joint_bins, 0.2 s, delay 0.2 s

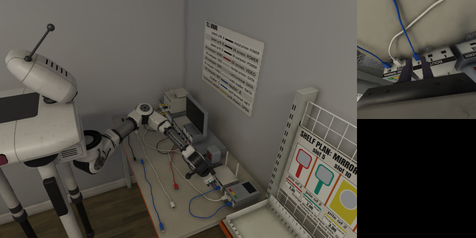R joints -39 99 108 110 -63 -60 -76, 797 -119 866, 47 -5 -88, 11 99 0, 24. Torso joints 660. Base. Camera 280 -862 1850, 33 77 -55, 92 -39 0

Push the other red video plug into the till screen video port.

115 134 129 136 114 144 165 55 129 128 128 128
